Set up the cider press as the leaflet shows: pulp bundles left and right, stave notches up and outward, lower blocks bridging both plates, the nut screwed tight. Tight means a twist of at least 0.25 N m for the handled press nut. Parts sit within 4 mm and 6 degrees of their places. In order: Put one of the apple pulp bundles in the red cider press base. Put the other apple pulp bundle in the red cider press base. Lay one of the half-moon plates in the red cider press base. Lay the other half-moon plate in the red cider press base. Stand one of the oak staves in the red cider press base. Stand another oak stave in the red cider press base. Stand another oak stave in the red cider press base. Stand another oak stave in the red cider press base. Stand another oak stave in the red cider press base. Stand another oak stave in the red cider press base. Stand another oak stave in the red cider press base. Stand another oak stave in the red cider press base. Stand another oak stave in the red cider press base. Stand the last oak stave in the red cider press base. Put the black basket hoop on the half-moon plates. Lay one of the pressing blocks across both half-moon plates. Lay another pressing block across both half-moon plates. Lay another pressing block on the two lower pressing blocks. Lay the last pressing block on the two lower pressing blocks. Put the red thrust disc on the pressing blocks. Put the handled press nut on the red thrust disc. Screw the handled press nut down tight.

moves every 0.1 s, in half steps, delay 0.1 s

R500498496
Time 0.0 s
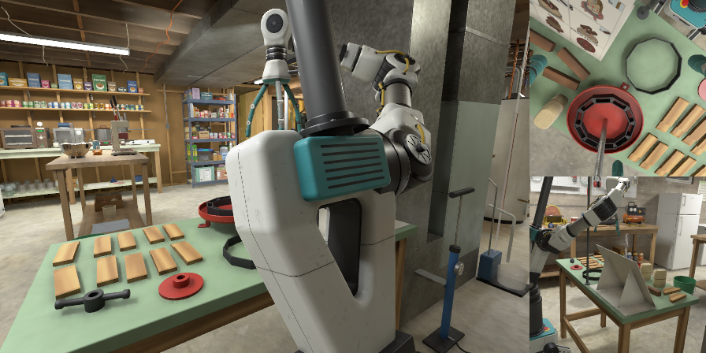C510 R508503447500600500418500443175t500404700i583548700m417548700e591463440

R500490494e500510510
R502474492502500500500e494514520
R502452492e487510526
R502436492502500502500e483498524
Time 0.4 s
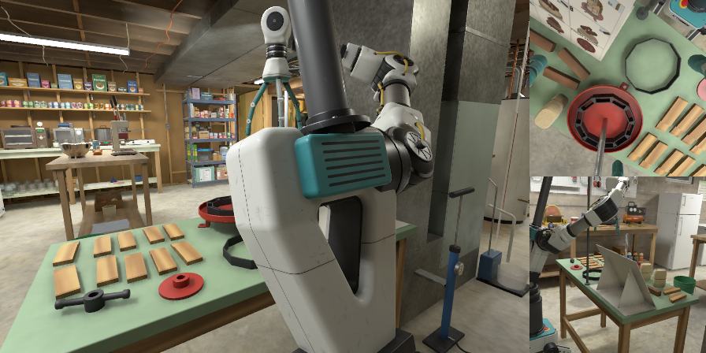C510 R509501447500600500418500443175t500404700i583548700m417548700e590464441

R502430494e488478510
R500438496e492464500
R498444500e496454492
R496454500500500498500e498454490
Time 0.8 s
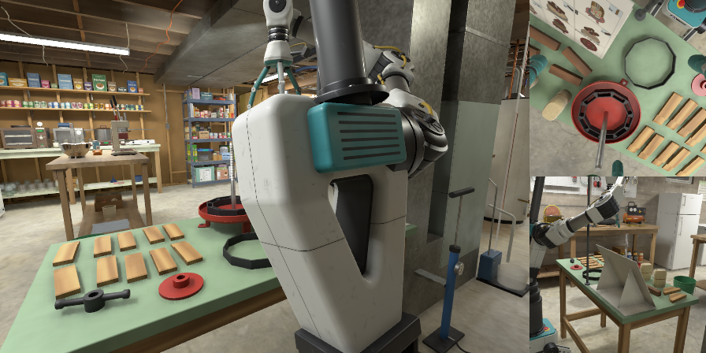C510 R509490447499600500418499443175t500404700i583548700m417548700e588461443

R494468502e502460492
R496486502
R496496502
hold
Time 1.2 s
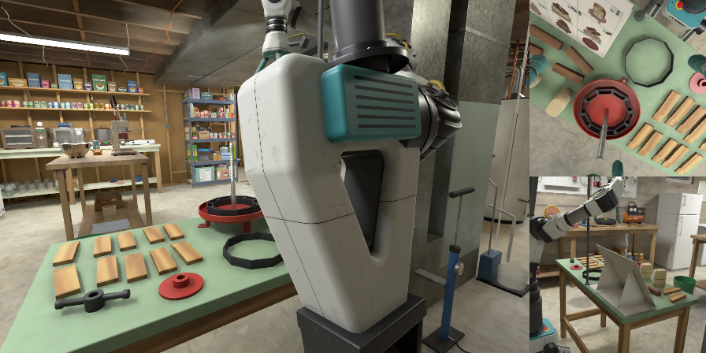C510 R509485447500600500418500443175t500404700i583548700m417548700e587453442

R498498498500500500500
hold
R500494494
hold
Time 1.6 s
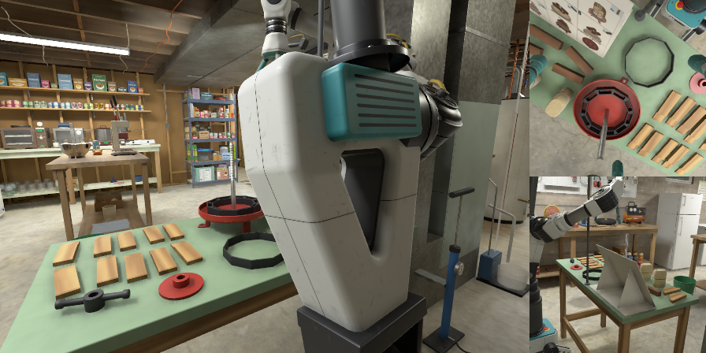C510 R508486447500600500418500443175t500404700i583548700m417548700e587453442

B500493499
B500480497
B501464494
B501452492
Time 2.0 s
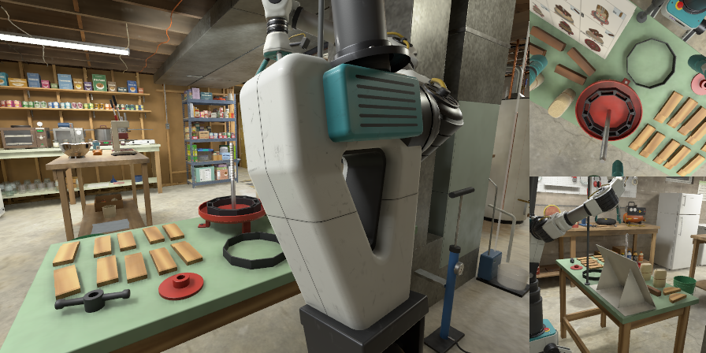C510 R511485449501600501418501443175t500404700i583548700m417548700e590453443

B501443490
B501440490
B501442490
B500450491
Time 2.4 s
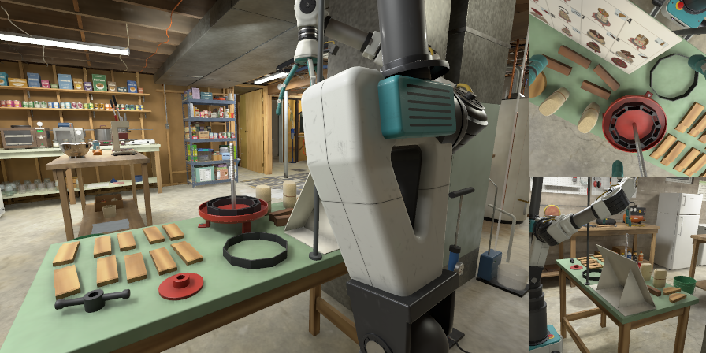C510 R536486465500600500416500446175t500404700i583548700m417548700e613454454

B500461493
B501476495
hold
R486496490500500498500 B498502496
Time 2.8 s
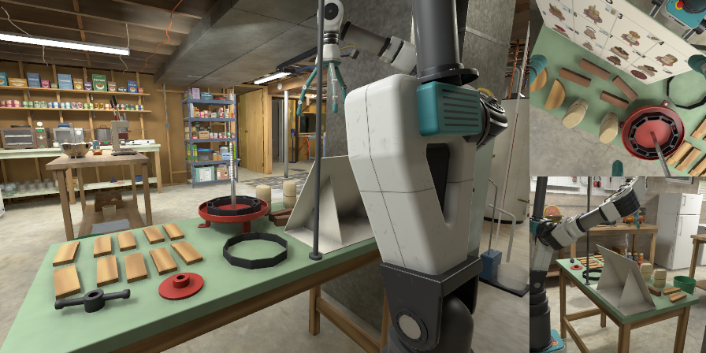C510 R551486473499600500415499447175t500404700i583548700m417548700e627453463

B494508493
B490513487
B486518482
B482523477
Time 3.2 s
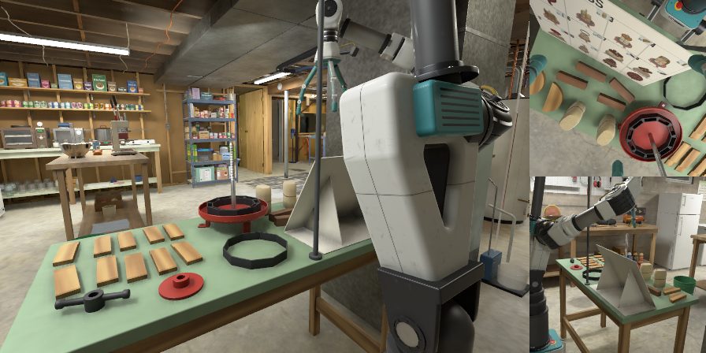C510 R551486468500600500414500450175t500404700i583548700m417548700e627452458

B479528472
B476533467
B473539462
B470544458
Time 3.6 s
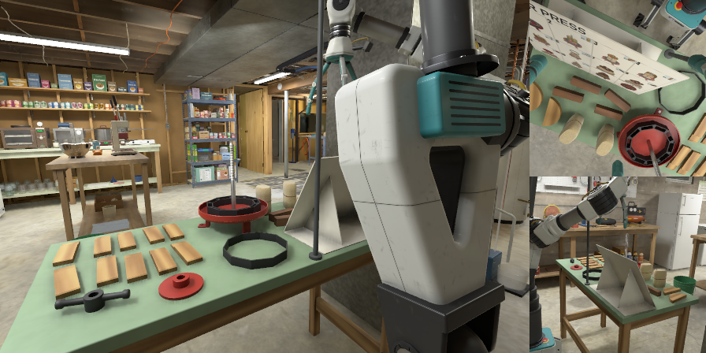C510 R557486455500600500410500457175t500404700i583548700m417548700e632453440

B467548454
B465551451
B463554447
B461557444
